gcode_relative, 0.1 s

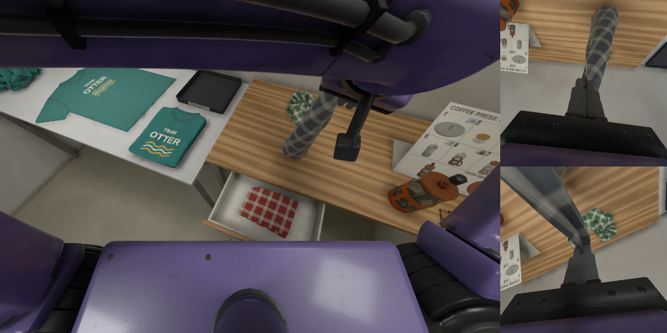R 593 -265 1300, 21 -8 -97, 62 78 7, 3. L 361 -175 1317, 55 -33 -76, 52 85 0, 5. Base. Head 0 62. Camera 116 0 1522, 47 0 -88, 0 -100 0

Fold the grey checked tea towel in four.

T1 G91 G1 X0.0 Y0.0 Z0.0 A0.0 B0.0 C0.0 S0.0
T2 G91 G1 X0.0 Y0.0 Z0.0 A0.0 B0.0 C0.0 S0.0
